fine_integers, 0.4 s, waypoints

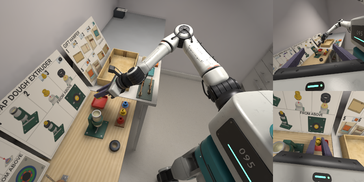R 524 -468 116, 64 -30 -71, -43 -90 -1, 23. L 346 101 348, 22 -97 -7, -97 -21 -10, 128. Base. Camera 497 73 721, -21 -65 -73, -98 19 12
52447,-46806,11555,26983,-6159,11133,2328,34649,10122,34820,13843,-12283,14011,12800,0,0,0

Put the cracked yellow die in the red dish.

52208,-49345,7630,26666,-6768,11016,37,34671,10144,34810,13843,-12280,14011,12800,2,-9,-1
